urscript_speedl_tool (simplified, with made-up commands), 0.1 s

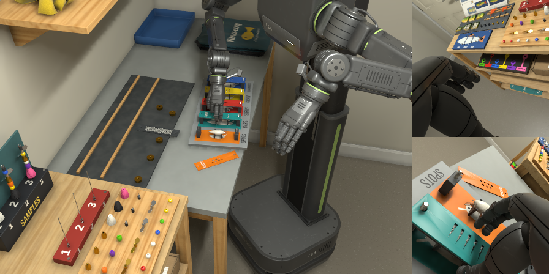R 30 1086 1332, 0 100 -1, -13 -1 -99, 48, tips 13 9 104, 20 70 105, 5 69 105, -8 34 55, -18 33 50. L 192 757 829, 0 100 0, 77 0 64, 81, tips 13 10 103, 18 -89 104, 3 -90 105, -11 -90 102, -24 -88 86. Base. Camera 1963, -1 67 74, 100 2 0

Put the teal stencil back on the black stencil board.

right: speedl(in_tool([-0.002, 0.004, 0.002, 0.00, 0.06, 0.00]), a=5)
right: rq_move(136)
right: set_thumb([0.000, 0.010, 0.000])
right: set_index([0.000, -0.012, 0.000])
right: set_middle([0.000, -0.013, 0.000])
right: set_ring([0.000, 0.000, 0.000])
right: set_little([0.000, 0.000, 0.000])
left: speedl(in_tool([0.000, 0.000, 0.000, 0.00, 0.00, 0.00]), a=5)
left: rq_move(0)
left: set_thumb([0.000, 0.000, 0.000])
left: set_index([0.000, 0.000, 0.000])
left: set_middle([0.000, 0.000, 0.000])
left: set_ring([0.000, 0.000, 0.000])
left: set_little([0.000, 0.000, 0.000])
set_base([0.000, 0.000, 0.00])
